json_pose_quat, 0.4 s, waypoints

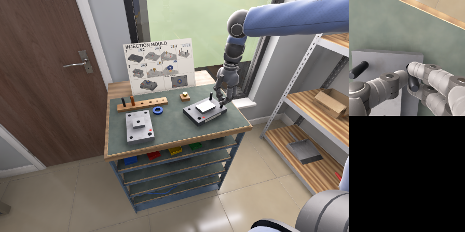R 699 -476 95, 0 0 -100, -97 -26 0, 0, tips 0 -9 177, 15 11 178, -15 12 178. Camera 134 -34 618, 69 -22 -69, -31 -95 0
{"arm": {"position": [0.699, -0.476, 0.095], "rotation": [0.000, 0.794, -0.607, 0.001], "gripper": 0.000, "thumb": [0.000, -0.009, 0.177], "index": [0.015, 0.011, 0.178], "middle": [-0.015, 0.012, 0.178]}}

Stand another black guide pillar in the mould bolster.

{"arm": {"position": [0.701, -0.476, 0.074], "rotation": [0.001, 0.794, -0.607, 0.000], "thumb": [0.000, -0.007, 0.175], "index": [0.015, 0.009, 0.177], "middle": [-0.015, 0.010, 0.178]}}
